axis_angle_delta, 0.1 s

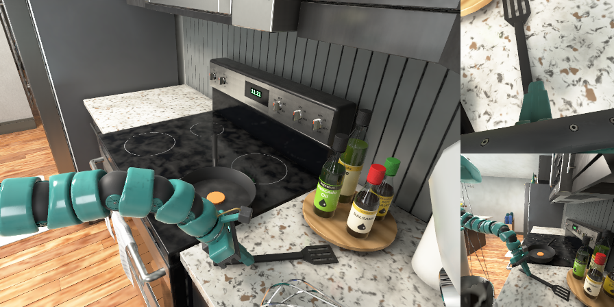R 766 -374 26, 55 -27 -79, -45 -89 -1, 0. Camera 473 -711 561, 49 71 -50, 83 -56 3

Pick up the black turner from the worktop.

position: -0.9 0.9 1.2; rotation: -0.99 -0.01 -0.15 0.3; gripper: 3.4
